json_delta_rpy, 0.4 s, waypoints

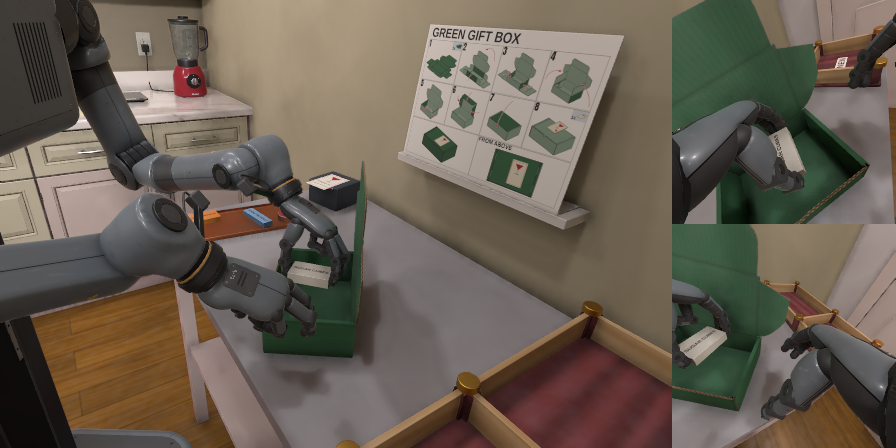R 486 -121 137, 9 40 -91, 98 -21 0, 84, tips 17 -4 124, 28 97 124, 6 97 125, -13 40 67. L 532 30 116, -5 -23 -97, -98 20 1, 72, tips 17 -3 123, 28 -91 124, 6 -91 124, -14 -42 56. Base. Camera 559 -601 529, 2 89 -45, 100 0 4

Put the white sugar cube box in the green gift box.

{"right": {"position": {"x": -0.1, "y": -0.1, "z": 0.0}, "grip": 0.87, "thumb": {"thumb_x": 0.2, "thumb_y": -0.3, "thumb_z": -0.6}, "index": {"index_x": -0.1, "index_y": -0.7, "index_z": -0.1}, "middle": {"middle_x": 0.0, "middle_y": 0.2, "middle_z": 0.2}, "ring": {"ring_x": 0.0, "ring_y": 0.0, "ring_z": 0.1}}, "left": {"position": {"x": -0.6, "y": -6.4, "z": -12.5}, "rotation": {"roll": -0.1, "pitch": -0.1, "yaw": 0.0}, "grip": 0.59, "thumb": {"thumb_x": 0.3, "thumb_y": -8.7, "thumb_z": 0.6}, "index": {"index_x": 0.1, "index_y": 4.9, "index_z": 0.3}, "middle": {"middle_x": 0.0, "middle_y": 3.5, "middle_z": -0.1}, "ring": {"ring_x": 0.0, "ring_y": -1.0, "ring_z": 0.0}}}
